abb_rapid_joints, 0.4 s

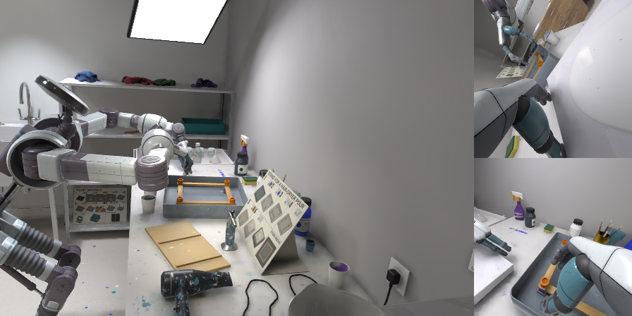R joints 129 33 -83 121 57 -79 99, 688 92 952, 2 34 -94, 100 -3 1, 80, tips 21 8 153, 30 108 154, 5 108 154. L joints -44 114 73 85 137 -60 -105, 802 392 846, 41 -11 -91, 20 98 -4, 119, tips 24 14 152, 30 -130 154, 6 -130 154. Torso joints 275. Base. Camera 422 -1787 1560, 29 92 -27, 96 -28 8
T_ROB_R: MoveAbsJ [128.8,32.5,-83.3,120.8,57.5,-78.9,98.7], vmax, fine, tool0;
T_ROB_R: g_MoveTo 79.5;
T_ROB_R: Set_thumb [21.1,8.1,153.1];
T_ROB_R: Set_index [30.3,107.8,154.3];
T_ROB_R: Set_middle [5.4,108.2,154.2];
T_ROB_L: MoveAbsJ [-44.3,114.3,73.4,85.2,136.7,-59.6,-105.4], vmax, fine, tool0;
T_ROB_L: g_MoveTo 119.0;
T_ROB_L: Set_thumb [23.5,14.2,151.7];
T_ROB_L: Set_index [30.1,-129.9,153.5];
T_ROB_L: Set_middle [5.8,-130.2,154.5];
Set_torso [274.8];
Set_base [0.0,0.0,0.0];

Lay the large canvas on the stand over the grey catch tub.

T_ROB_R: MoveAbsJ [128.9,32.5,-83.3,120.9,57.4,-79.0,98.8], vmax, fine, tool0;
T_ROB_R: g_MoveTo 79.7;
T_ROB_R: Set_thumb [21.2,8.1,153.1];
T_ROB_R: Set_index [30.3,107.3,154.3];
T_ROB_R: Set_middle [5.4,107.5,154.2];
T_ROB_L: MoveAbsJ [-40.3,115.7,73.8,83.1,136.9,-63.7,-102.6], vmax, fine, tool0;
T_ROB_L: Set_thumb [21.5,14.2,151.7];
T_ROB_L: Set_index [30.2,-129.4,153.6];
T_ROB_L: Set_middle [5.7,-130.1,154.5];
Set_base [0.0,0.1,0.0];
